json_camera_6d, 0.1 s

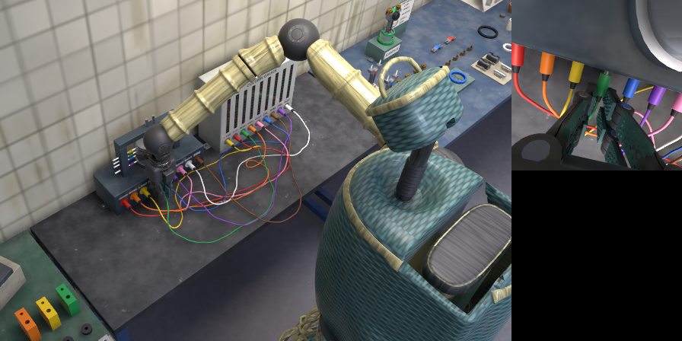R -292 66 1838, -7 66 75, 74 -47 49, 12. Base. Camera 2312, 7 -67 -74
{"arm": {"position": [-0.292, 0.066, 1.838], "rotation": [-0.673, -0.585, 0.452, 0.736, -0.470, 0.488], "gripper": 0.012}, "base": [0.000, 0.000, 0.000]}

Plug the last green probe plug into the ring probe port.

{"arm": {"position": [-0.298, 0.062, 1.841], "rotation": [-0.673, -0.589, 0.447, 0.735, -0.471, 0.487], "gripper": 0.000}, "base": [0.000, 0.000, 0.000]}
